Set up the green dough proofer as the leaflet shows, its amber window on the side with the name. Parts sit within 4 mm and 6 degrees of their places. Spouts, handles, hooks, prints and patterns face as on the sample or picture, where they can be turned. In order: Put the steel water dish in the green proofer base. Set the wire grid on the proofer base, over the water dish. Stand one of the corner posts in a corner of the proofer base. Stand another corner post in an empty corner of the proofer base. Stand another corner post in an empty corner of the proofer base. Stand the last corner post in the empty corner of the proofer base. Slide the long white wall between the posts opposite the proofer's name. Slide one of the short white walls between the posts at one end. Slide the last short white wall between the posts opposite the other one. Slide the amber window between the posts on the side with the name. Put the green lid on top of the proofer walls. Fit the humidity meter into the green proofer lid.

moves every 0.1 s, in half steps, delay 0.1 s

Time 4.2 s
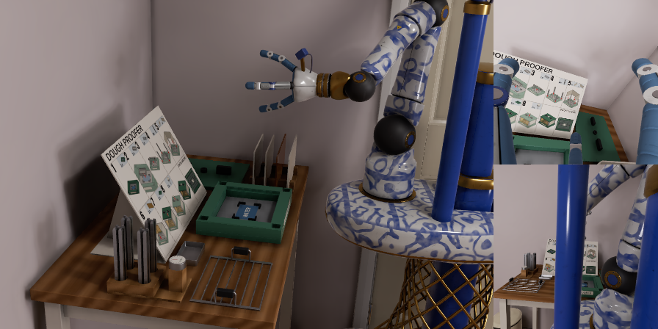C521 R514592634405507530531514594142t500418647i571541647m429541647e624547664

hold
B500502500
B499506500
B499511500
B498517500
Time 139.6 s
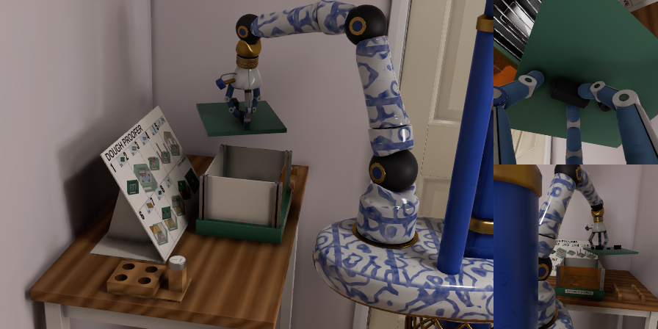C521 R505624667497598519485481597038t500448647i514504644m487504643e573550610

R507522389500526500500
R507522389500524500500
R506522395498522498500
R505520403498522498500
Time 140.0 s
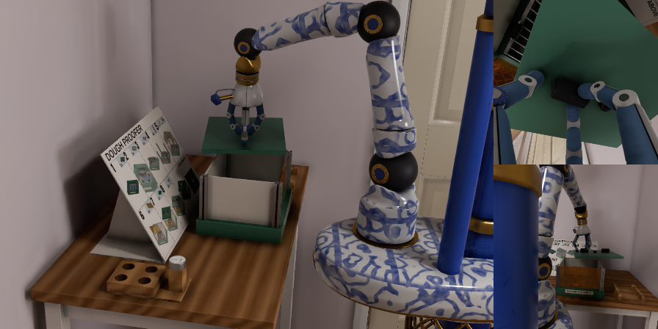C521 R506629643500598519504481598038t500448647i514504644m487504643e578547598

R503516424500518500500
R503510444500512500500
R503504473
R500500492
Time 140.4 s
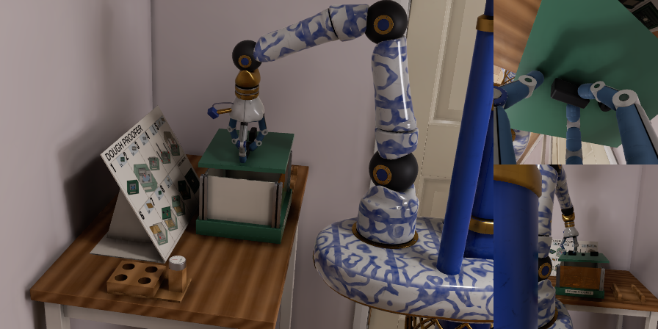C521 R507633626502598519517481597038t500448647i514504644m487504643e580546593

hold
hold
R498512500500502502500
R498528498498502502500
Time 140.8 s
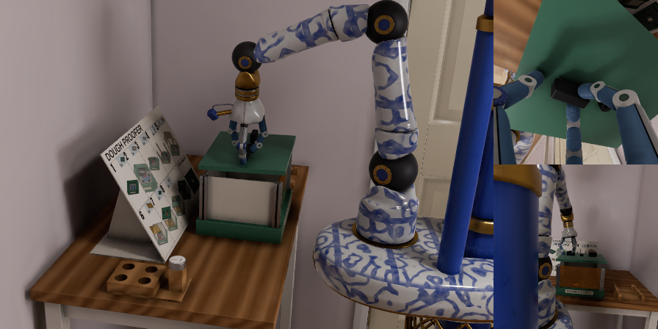C521 R507633625503598518517482597038t500448647i514504644m487504643e580546593

R498530498
R500524498
R502520500
R502516500
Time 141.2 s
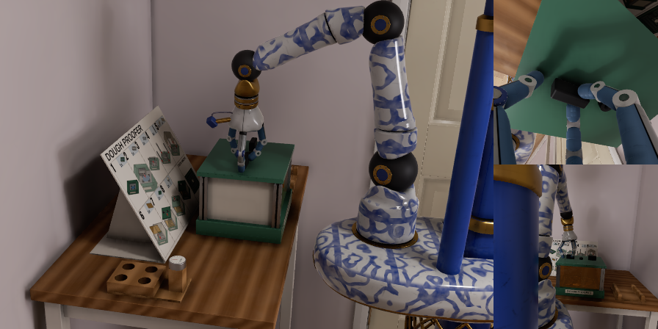C521 R507639625502599517518483597038t500448647i514504644m487504643e578546594

R500508502
hold
hold
Rt500495500i505504499m495504499
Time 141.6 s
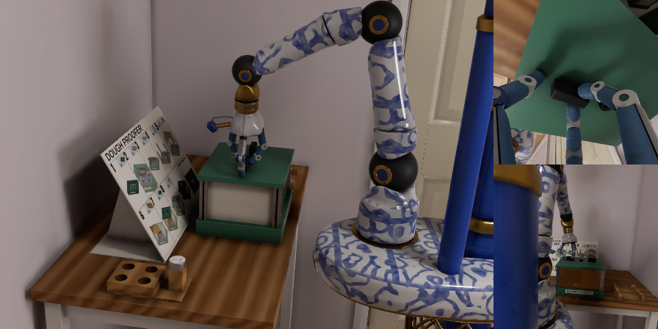C521 R507642625502599517518483597038t500448647i514504644m487504643e577546595

Rt500492500i508504499m492504499
Rt500489499i508505498m492505498
R500502500t500490499i508504498m492504498
Rt500495499i508505500m492505500
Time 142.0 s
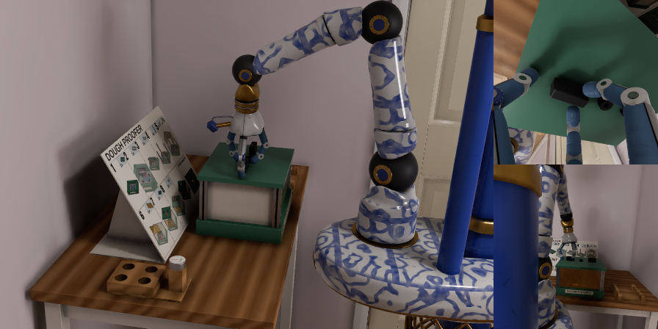C521 R507641625502599517518483597054t500439646i520508642m480508642e577546595

Rt500502500i505503501m495503501
Rt500509502
Rt500515502m500500501
Rt500519501i500500501
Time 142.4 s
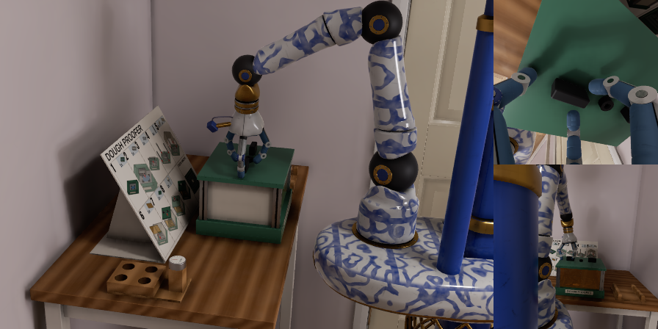C521 R507641625502599517518483597061t500441647i526511643m474511642e577546595

Rt500516500
Rt500506499
Rt500492499
R500496500t500487499i498500501m501501501
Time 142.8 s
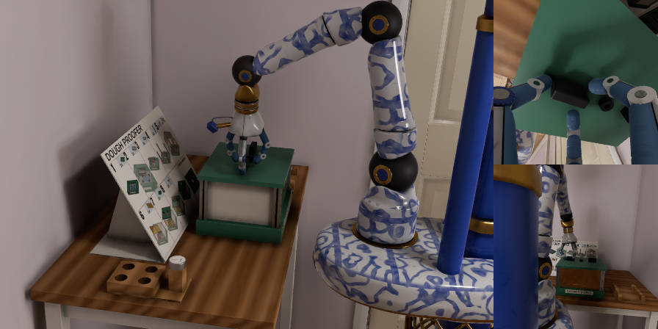C521 R507642625502599517518483597050t500457647i526512643m474511643e577546595

R500478500t500489500i498501502m502501503
R497460494t500492500i498501502m502501503
R486456468500496500500t500497500m502501502
R474466438500490500500i498501501
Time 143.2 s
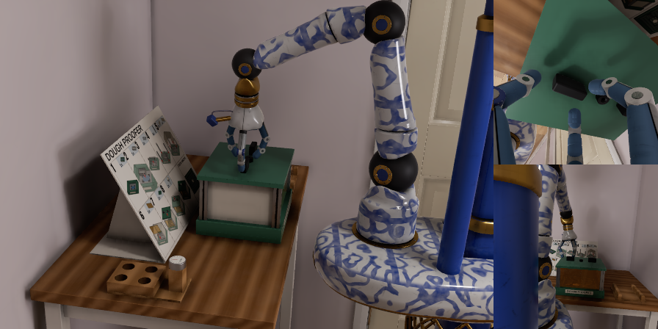C521 R506636624502599517518483597058t500444647i525513645m476512645e579546594

R463478416498484500500m501501501
R457484405498482500500
R454490399498482498500e469508508
R454492399498484498500e462510512
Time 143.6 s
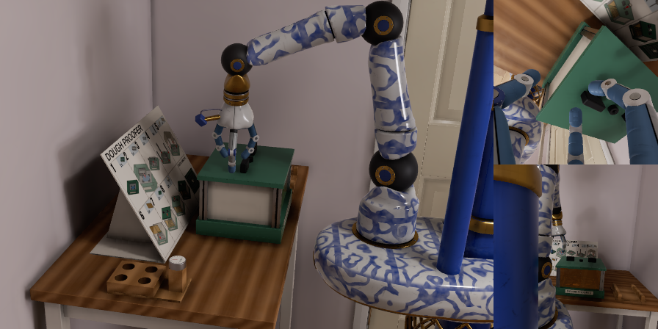C521 R498631606500599517507483598057t500444646i523513646m477514646e577546592

R454494401498484500500e455512509
R454496399498482500500
R454502399498482500500
R454510401498482500500
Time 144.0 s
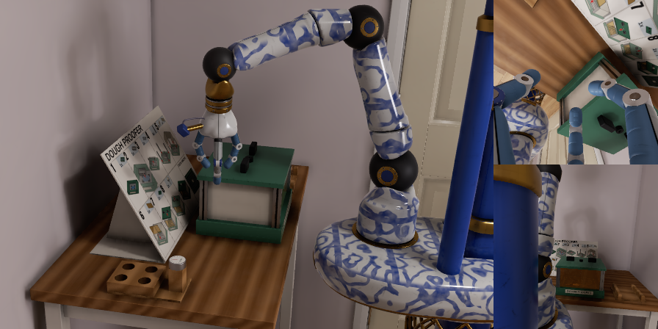C521 R488631584499599516494484599057t500444646i523513646m477514647e567549594

R456520403498482500500
R457532405498482500500
R460548410498482500500
R463558416498482500500e431542481
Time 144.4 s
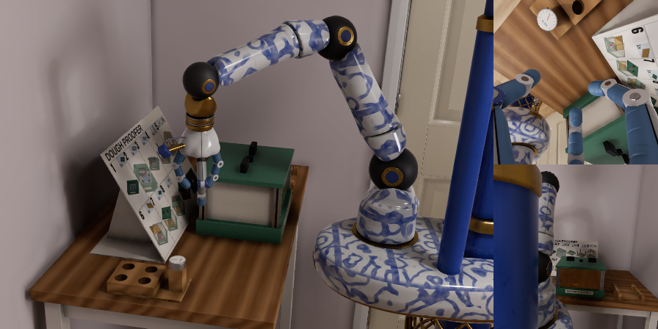C521 R478636564497599515481485597057t500444646i523513646m477514647e553555591

R467564427498482500500
R470566439498484502500
R478554451498488502500
R485538466498492500500
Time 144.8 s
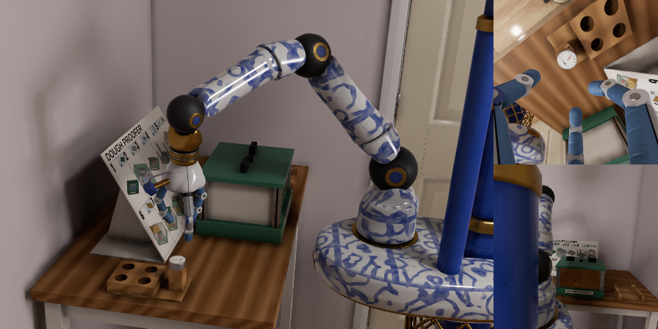C521 R472649549496599514470485594057t500444646i523513646m477514647e539564586

R493520485498496500500
hold
hold
hold
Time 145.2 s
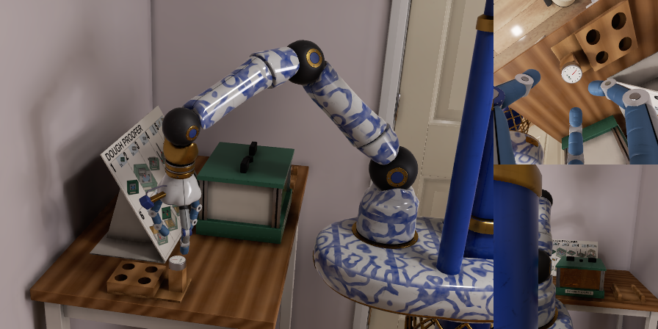C521 R470653546495599514468486594057t500444646i523513646m477514647e535567584

R498520500t500504500i506504500m494503500
R498542500498498500500t500509500
R500560500t500513500m495503500
R500566502t500512500
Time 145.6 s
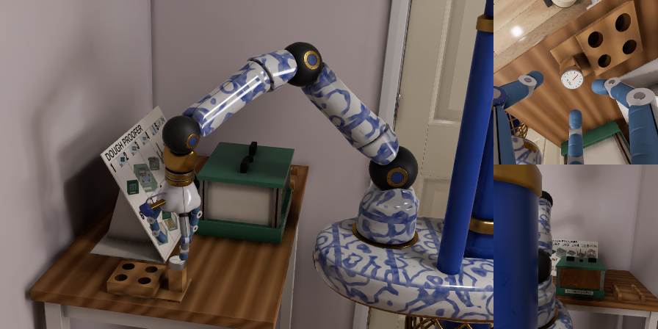C521 R470659546495599513467486593060t500450646i528516646m472516647e534568584

R500558500t500512500e480522502
R500544500t500502500i498498500m503498499
R500524502t500508498i488492496m512493496
Rt500504500i501500500m499500500
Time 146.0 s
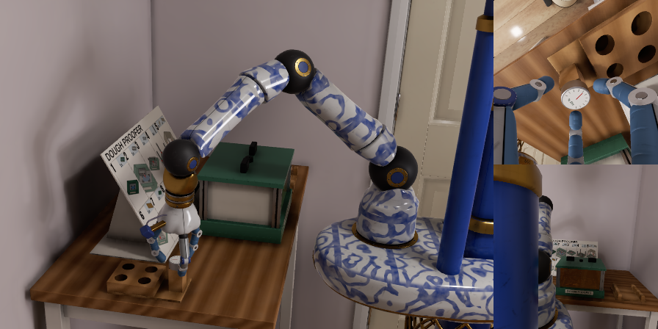C521 R470670546495599513467486593053t500461647i528516646m473516646e530573584

Rt500506499i496498499m504498499
Rt500501501i506504502m493504502
Rt500501500i500500501m500500501
Rt500503501i498499501m502499501
Rt500504500
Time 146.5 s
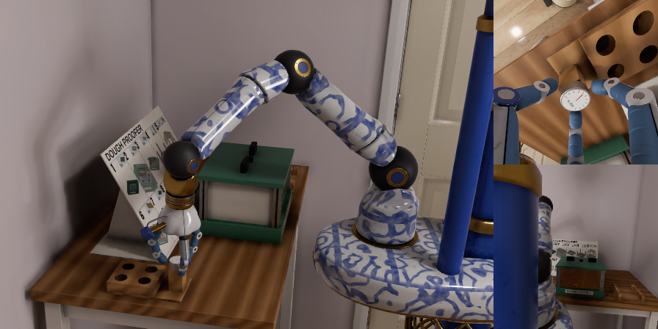C521 R470670546495599513467486593047t500466646i526515646m474515646e530573584

Rt500504500i496498500m504498500
Rt500505500i496498500m504498500
Ri496498500m504498500
Rt500504500i496498500m504498500
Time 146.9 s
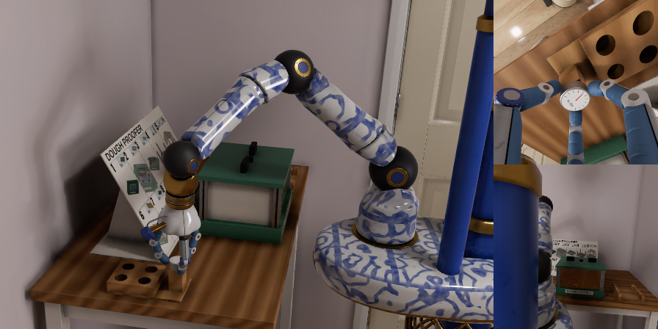C521 R470670546495599513467486593036t500472646i522513647m478513647e530573584

Rt500503499i495497498m505497498
Rt500512495i484491492m516491492
Rt500520490i475485484m526485484
Rt500523489i472484482m528484482
hold
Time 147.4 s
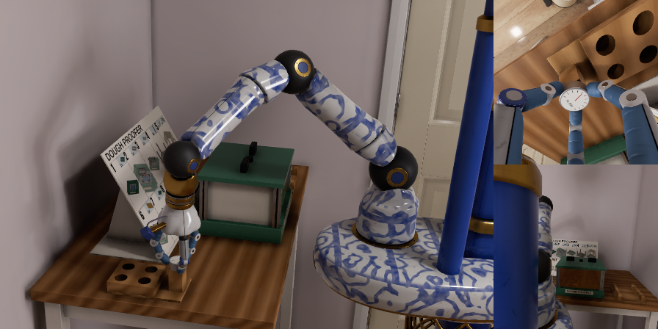C521 R470670546495599513467486593031t500474646i520511646m480511646e530573584

hold
R500478500
R500458500
R500446500
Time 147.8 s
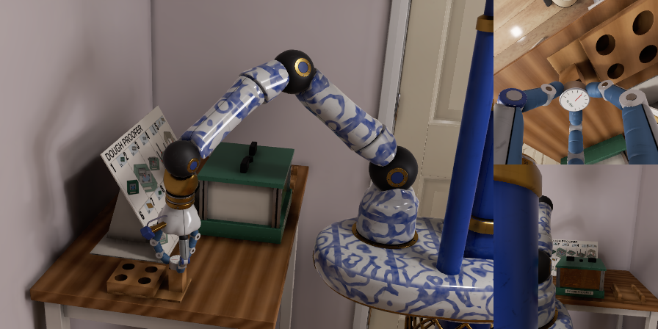C521 R470669546495599513467487593031t500475646i519511646m481511646e530572584

R500444502
R506438511
R511434524
R519426545e543464530
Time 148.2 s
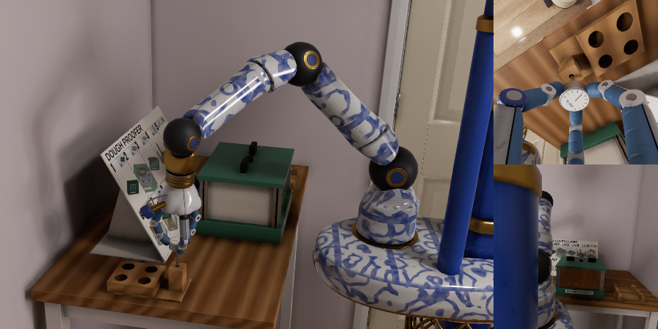C521 R470657547495599512467487593031t500475646i519511646m481511646e535568585

R524418560
R528412570
R528412570
R531420575500500498500
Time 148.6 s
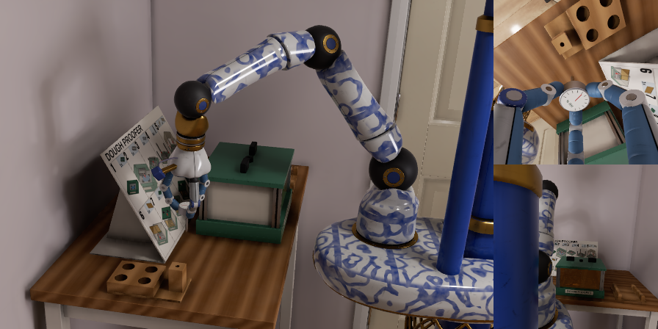C521 R475640558494599512467487593031t500475646i519511646m481511646e546559591

R535426583
R538438590
R539450596
R540466602500502498500
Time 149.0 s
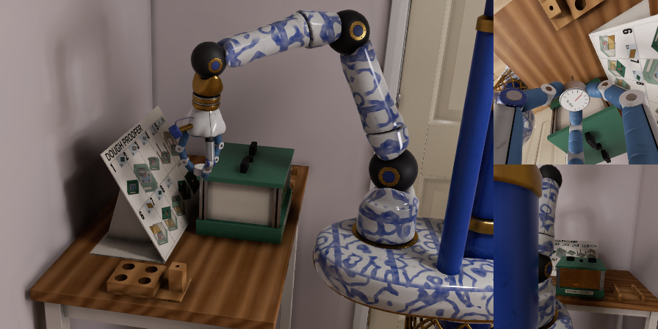C521 R482625575494599511467487593031t500475646i519511646m481511646e562551594

R543480606
R543490606
R543496606
R544500608
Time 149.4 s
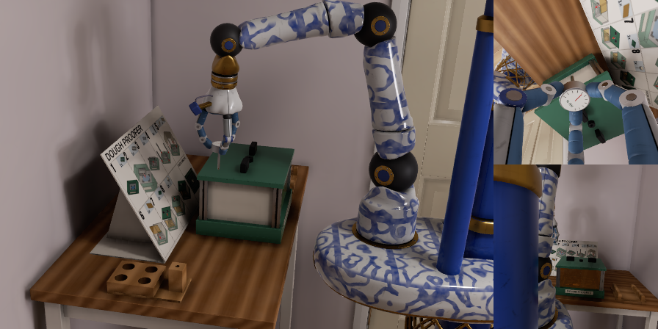C521 R491620596495599511467488594031t500475646i519511646m481511646e575547593

R544500608
R543498606500500498500
R543498606
R542500602
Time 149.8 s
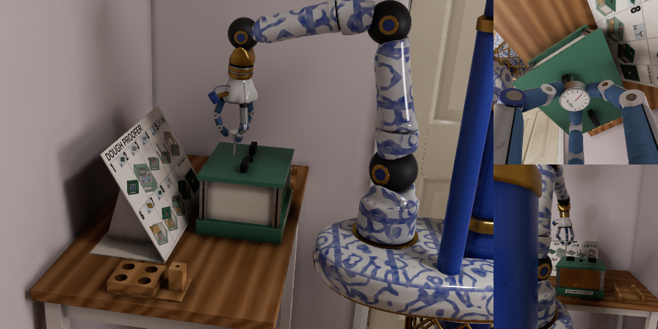C521 R501619619495599510467489594031t500475646i519511646m481511646e582545592

R539504592
R527514564
R516524538
R507520515
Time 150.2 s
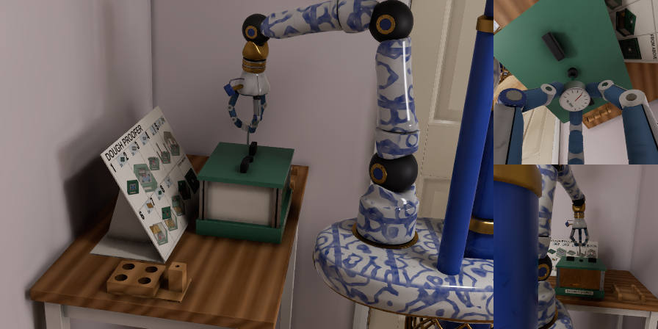C521 R509621638495599510467489594031t500475646i519511646m481511646e583546594

hold
Ri473485484m526483483
hold
hold
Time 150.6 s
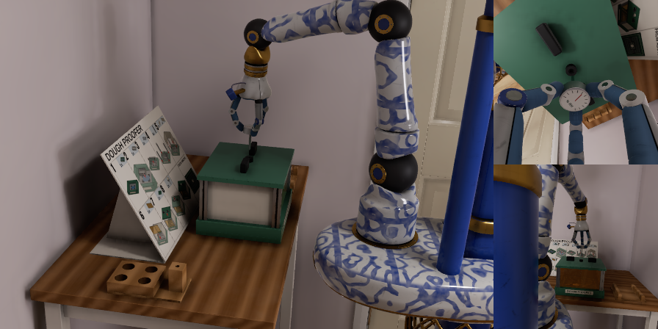C521 R510623640496599511467489594031t500475646i519511646m481511646e582546595

R500508500
R500518500
R500524500
R500522500
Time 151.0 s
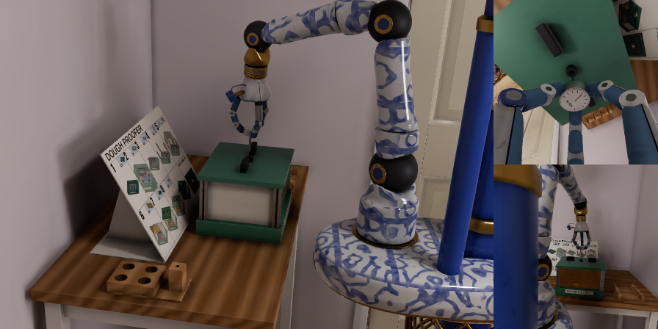C521 R510625640496599511467489594031t500475646i519511646m480511646e582546595

R500522500
R500522500
R498522500
R498524498500500498500
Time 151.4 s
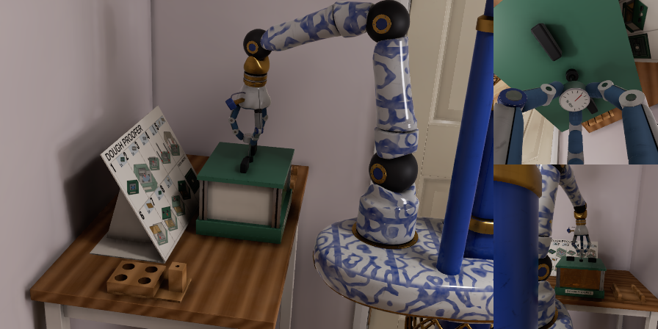C521 R510630640496599511467488594031t500475646i519512645m480511646e581546596

R500528500
R500528500
R500528500i475484484m527484483
R500528500e495502517
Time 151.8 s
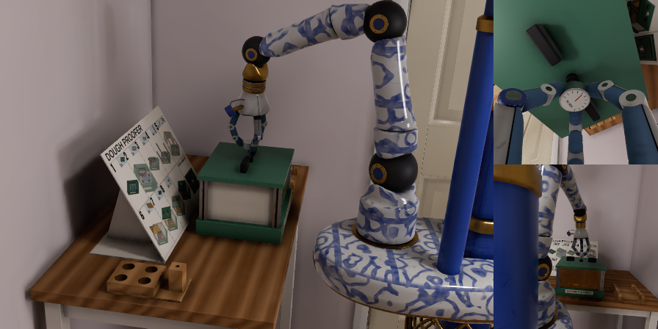C521 R509634640497599511467489594031t500475646i519512645m480511646e580546597

R500528500
R500526500
R500526500
R500526500500500498500
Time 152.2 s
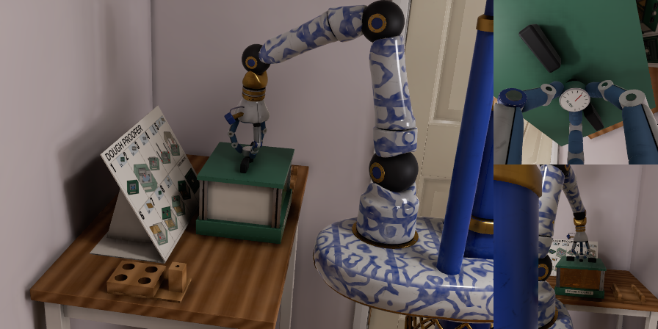C521 R509639640497599511467489594031t500475646i519511645m480511646e579547600

R498518500
Ri474484483m527484483
R500506500
R500502500
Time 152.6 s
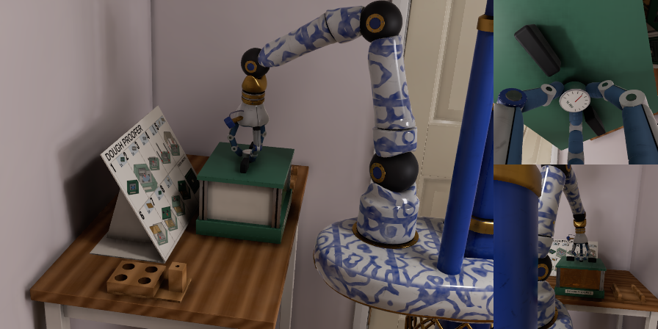C521 R509641640497599511467489594031t500475645i519512645m480512646e578547601

R500500500
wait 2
Rt500511496i486492493m515491493
Rt500501500i499500500m501500500
Rt500499500i501500500m499500500
Rt500499500i501500500m499500500
Rt500498500i501500500m499500500
Rt500498500i502501500m498501500
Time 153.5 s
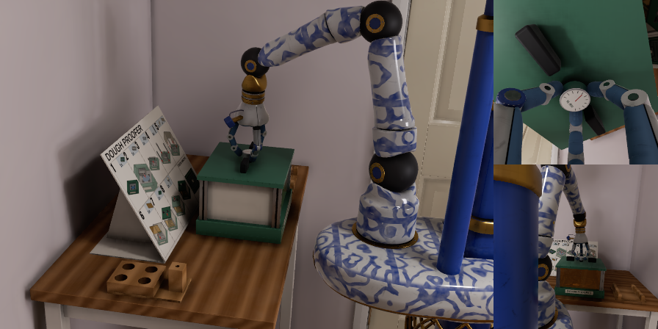C521 R509641640497599511467489594035t500473646i521513646m478513646e579547601

Rt500493500i507504500m492504500
Ri507504500
Rt500497500
hold
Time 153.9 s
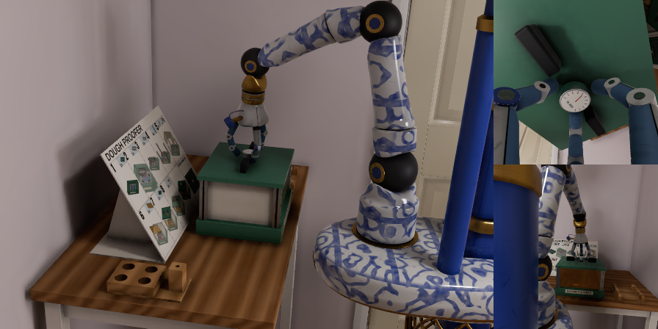C521 R509641640497599511467489594049t500466646i527516646m472516646e578547601

hold
Rt500500501
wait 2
Ri501500501
R500490500t500494500i505503501m496503500
R500470500t500489499i510505500m491506500
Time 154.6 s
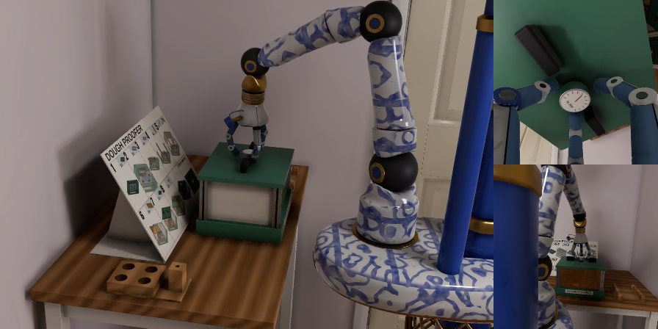C521 R509641640497599511467489594052t500466647i529517647m470517646e578547601

R502444500t500487500i511506500m489507500
R506420499t500491500
R512410500
R516410499
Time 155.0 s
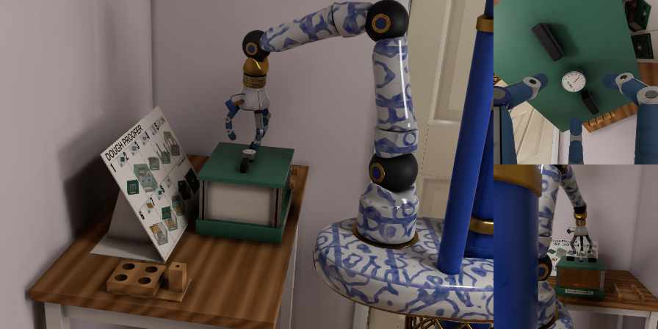C521 R510628639497599511467489594077t500453647i540523647m460524647e581546597

R524432497
R534466497
R530490498
R516498499
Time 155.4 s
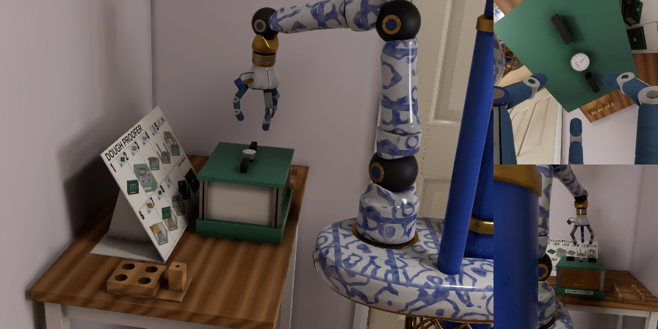C521 R516616639497599511467489594079t500452647i541524647m459524646e586545590

hold
hold
hold
hold
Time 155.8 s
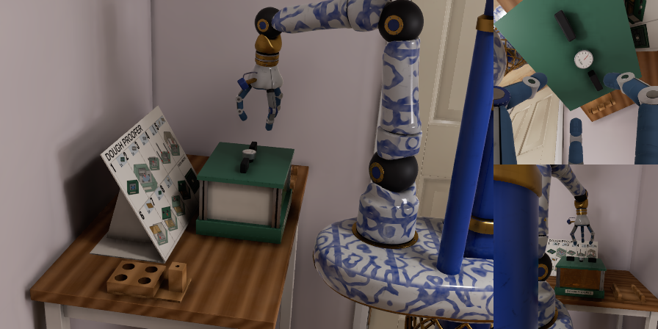C521 R517616639497599511467489594079t500452647i541524647m459524646e587545589

hold
hold
hold
hold
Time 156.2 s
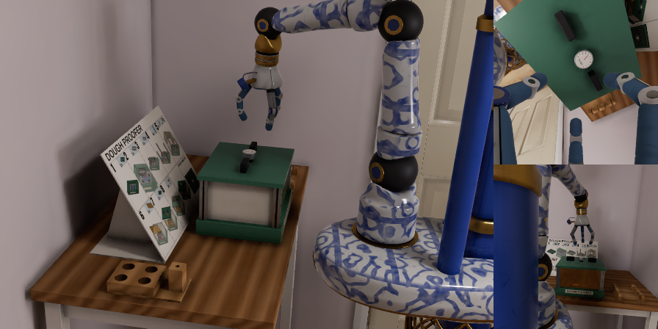C521 R517616639497599511467489594079t500452647i541524647m459524646e587545589

done
